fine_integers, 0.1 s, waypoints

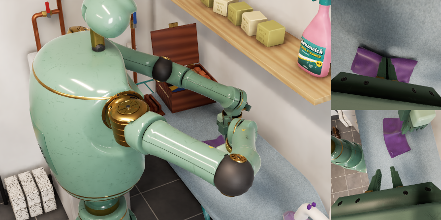R 368 -219 1008, 9 43 -90, 99 5 12, 26. L 482 -50 908, 0 0 -100, 11 -99 0, 3. Base. Camera -268 -1173 2016, 33 75 -58, 91 -41 -1
36804,-21884,100844,-19439,-20887,-5606,2605,48178,-4956,90772,-31357,-1679,-24,261,0,0,0

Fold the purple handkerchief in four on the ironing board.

36860,-21797,100765,-19441,-20884,-5635,2605,48133,-5008,91753,-31377,-1612,13,567,-2,0,0
